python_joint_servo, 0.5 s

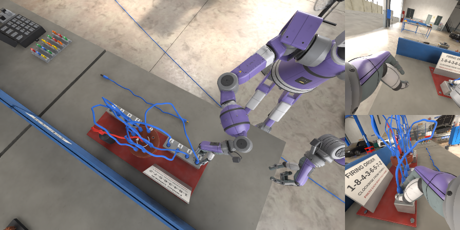R joints 88 31 -70 77 9 -95 149, 687 -280 84, 70 -10 -71, -9 -99 6, 7, tips 21 31 125, 16 61 126, 7 45 62, -10 43 55. L joints 88 35 -65 114 29 -72 112, 584 6 169, 30 -64 -71, -91 -42 0, 12, tips 15 -28 124, 16 -66 126, 6 -43 74, -10 -40 66. Torso joints 435. Base. Camera 821 -328 871, -32 -21 -92, -52 85 -1
right.servo_j([1.542, 0.543, -1.224, 1.353, 0.149, -1.654, 2.608])
right.gripper.move(0.007)
right.move_thumb(0.021, 0.031, 0.125)
right.move_index(0.016, 0.061, 0.126)
right.move_middle(0.007, 0.045, 0.062)
right.move_ring(-0.010, 0.043, 0.055)
left.servo_j([1.536, 0.610, -1.127, 1.982, 0.498, -1.251, 1.963])
left.gripper.move(0.012)
left.move_thumb(0.015, -0.028, 0.124)
left.move_index(0.016, -0.066, 0.126)
left.move_middle(0.006, -0.043, 0.074)
left.move_ring(-0.010, -0.040, 0.066)
torso.move(0.435)
base.move(0.000, 0.000, 0.000)

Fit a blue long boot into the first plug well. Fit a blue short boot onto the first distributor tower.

right.servo_j([1.560, 0.556, -1.174, 1.381, 0.192, -1.663, 2.586])
right.gripper.move(0.010)
right.move_thumb(0.019, 0.029, 0.125)
right.move_index(0.016, 0.063, 0.125)
right.move_middle(0.007, 0.044, 0.065)
right.move_ring(-0.010, 0.042, 0.057)
left.servo_j([1.533, 0.610, -1.128, 1.980, 0.497, -1.249, 1.963])
left.move_thumb(0.016, -0.028, 0.124)
left.move_ring(-0.010, -0.040, 0.065)
